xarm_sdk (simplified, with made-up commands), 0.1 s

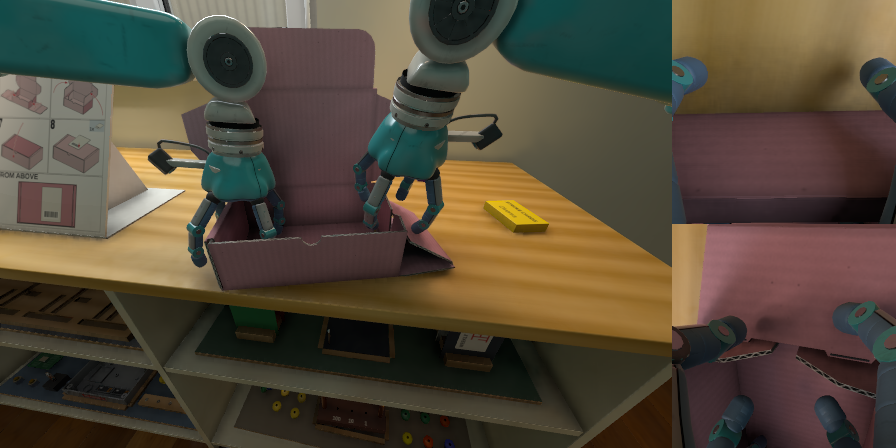R 473 -73 68, 30 8 -95, -76 63 -18, 60, tips 0 -37 123, 45 0 126, 0 37 123, -37 0 123. L 460 129 22, -3 11 -99, 65 76 6, 96, tips 0 61 123, 62 0 123, 0 -48 127, -56 0 125. Base. Head 0 31. Camera 168 0 224, 86 0 -52, 0 -100 0
right.set_servo_cartesian([472.8, -73.1, 67.7, -169.1, 14.2, -127.1])
right.set_gripper_position(407)
right.move_thumb(0.0, -36.8, 122.8)
right.move_index(45.3, 0.0, 126.2)
right.move_middle(0.0, 36.9, 122.9)
right.move_ring(-36.6, 0.0, 122.9)
left.set_servo_cartesian([459.8, 128.9, 21.7, 176.3, -5.2, 139.8])
left.set_gripper_position(648)
left.move_thumb(0.0, 61.4, 123.1)
left.move_index(61.8, 0.0, 123.2)
left.move_middle(0.0, -48.2, 126.6)
left.move_ring(-55.8, 0.0, 124.5)
base.move(0.0, 0.0, 0.0)
head.move(-0.1, 31.0)

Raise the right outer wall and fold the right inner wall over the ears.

right.set_servo_cartesian([472.8, -73.2, 66.6, -169.2, 14.3, -127.1])
right.move_thumb(0.0, -37.5, 122.8)
right.move_index(41.3, 0.0, 125.2)
right.move_middle(0.0, 37.1, 122.8)
right.move_ring(-36.8, 0.0, 122.9)
left.set_servo_cartesian([459.5, 129.7, 17.2, 175.5, -5.5, 139.7])
left.set_gripper_position(749)
left.move_thumb(0.0, 61.2, 123.1)
left.move_index(61.9, 0.0, 122.8)
left.move_middle(0.0, -64.2, 124.6)
left.move_ring(-62.7, 0.0, 122.8)
head.move(0.0, 31.0)
